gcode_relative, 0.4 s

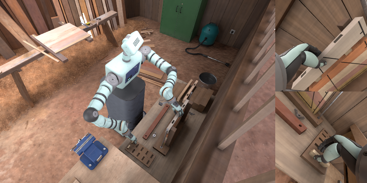R 394 -374 60, 0 0 -100, 100 0 0, 21, tips 13 22 105, 18 56 105, 3 57 105. L 597 -87 304, 18 1 -98, -98 2 -18, 17, tips 13 -33 104, 17 -63 106, 2 -63 106. Base. Camera 710 -736 1286, -38 51 -77, 80 60 0

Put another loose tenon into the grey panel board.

T1 G91 G1 X0.3 Y-0.2 Z-14.7 A0.0 B0.0 C0.0 S22.0
T2 G91 G1 X0.0 Y-0.3 Z-1.6 A0.0 B0.0 C0.0 S2.0
